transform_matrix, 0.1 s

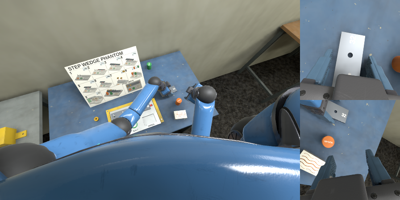R 392 -280 172, 47 -9 -88, 67 -61 42, 61. L 506 -197 19, 17 -52 -83, -95 -32 1, 68. Base. Head -7 66. Camera 90 -7 821, 41 -5 -91, -12 -99 0
right matrix: 0.575 0.670 0.470 0.392 0.787 -0.610 -0.093 -0.280 0.224 0.424 -0.878 0.172; gripper: 0.061
left matrix: 0.274 -0.946 0.175 0.506 -0.788 -0.325 -0.523 -0.197 0.551 0.005 -0.834 0.019; gripper: 0.068
base: 0.000 0.000 0.000
head: -0.119 1.150

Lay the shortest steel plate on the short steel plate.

left matrix: 0.274 -0.946 0.175 0.506 -0.788 -0.325 -0.523 -0.197 0.551 0.005 -0.834 0.018; gripper: 0.029
head: -0.121 1.149
